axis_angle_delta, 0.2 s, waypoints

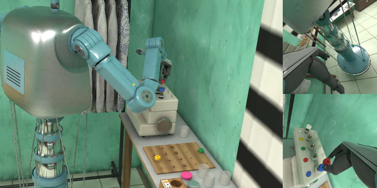R 455 -272 1049, 0 0 -100, 99 13 0, 9, tips 15 30 124, 16 64 125, 7 44 63. L 127 262 829, -1 9 -100, 8 99 9, 96, tips 15 12 123, 21 -106 124, 4 -106 125. Base. Camera -889 -1500 1752, 64 65 -40, 73 -68 6

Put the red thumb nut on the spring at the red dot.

right position: 1.6 3.2 -0.6; rotation: 0.58 -0.18 -0.80 0.7; gripper: 0.0; thumb: 0.1 1.1 -0.3; index: 0.1 -1.0 -0.3; middle: 0.0 0.0 0.0
left position: 0.0 0.0 0.0
base: 0.0 0.0 0.0
